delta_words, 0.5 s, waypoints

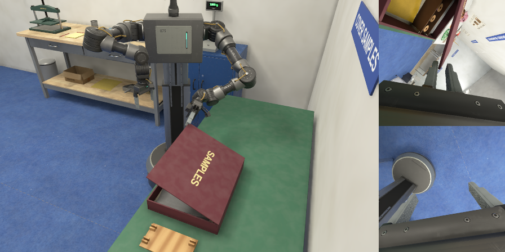R -255 749 1370, -1 100 1, -62 0 -79, 110. L -3 750 1148, -32 26 -91, 33 -87 -36, 17. Base. Camera 1752, 0 56 83, 100 0 0

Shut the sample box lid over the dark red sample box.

R right 0 L left 17 down 48 away 8 tipnear 3 tipright 8 close 1 B500500500
